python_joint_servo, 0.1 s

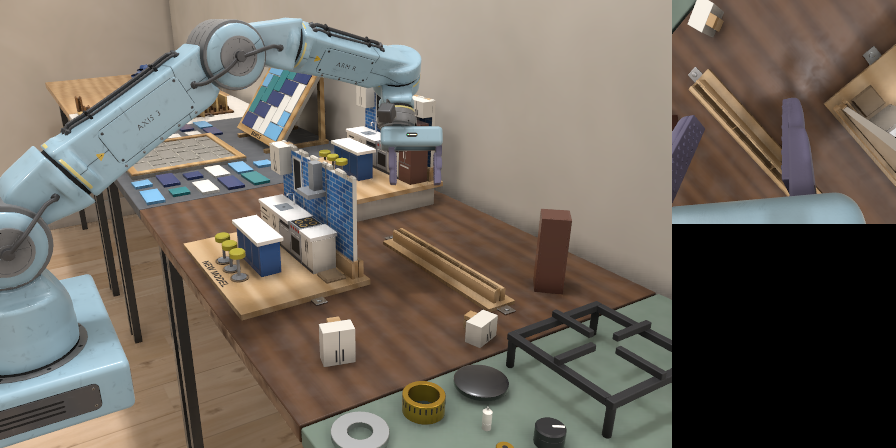R joints -6 54 -3 53 -61 114 -89, 674 -35 222, -29 -46 -84, -85 52 1, 63. Torso joints 584. Base. Camera 88 -906 568, 44 82 -38, 88 -48 -2
arm.servo_j([-0.104, 0.941, -0.056, 0.932, -1.066, 1.983, -1.561])
arm.gripper.move(0.063)
torso.move(0.584)
base.move(0.000, 0.000, 0.000)

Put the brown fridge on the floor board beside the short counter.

arm.servo_j([-0.107, 1.030, -0.065, 0.842, -1.187, 1.795, -1.766])
